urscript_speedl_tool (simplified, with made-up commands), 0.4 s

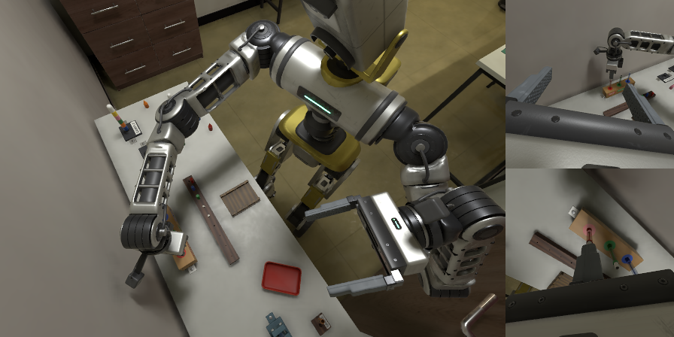R -193 677 88, 0 100 -1, -99 0 11, 0. L 122 389 51, -93 31 -20, -10 30 95, 110. Base. Camera 1634, 3 90 43, 100 -3 0

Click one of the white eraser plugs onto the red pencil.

right: speedl(in_tool([-0.005, -0.012, -0.055, -0.01, 0.03, 0.01]), a=5)
right: rq_move(255)
left: speedl(in_tool([0.000, 0.000, 0.000, 0.00, 0.00, 0.00]), a=5)
left: rq_move(0)
set_base([0.000, 0.000, 0.000])
